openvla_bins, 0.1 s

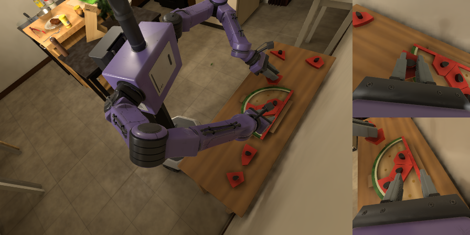R 378 -6 722, 75 -20 63, 59 62 -51, 40. L 466 -201 814, 84 50 20, -39 83 -40, 24. Base. Camera 773, -21 -50 -84

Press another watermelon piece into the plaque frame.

119 139 124 130 134 141 108 126 134 126 126 123 119 0 128 128 128
